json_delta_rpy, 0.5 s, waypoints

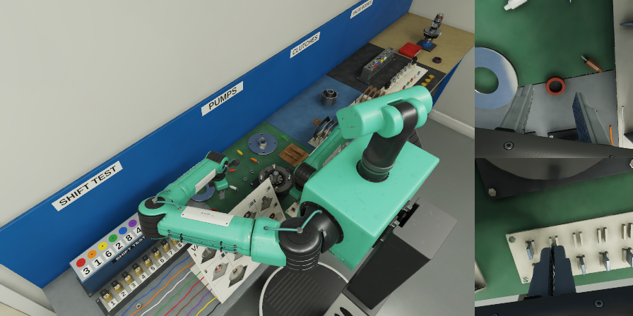R 306 -127 52, 0 0 -100, 2 -100 0, 3. L 546 133 140, 0 0 -100, -94 34 0, 45. Base. Camera -68 572 1273, 47 -42 -77, -69 -73 -2

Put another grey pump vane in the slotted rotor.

{"right": {"position": {"x": 65.0, "y": 2.1, "z": 42.3}, "rotation": {"roll": 0.0, "pitch": 0.1, "yaw": -24.8}, "grip": 0.00}, "left": {"position": {"x": 0.1, "y": 0.1, "z": -0.1}}, "base": {"forward": 0.1, "left": -0.2, "turn_left": 0.0}}
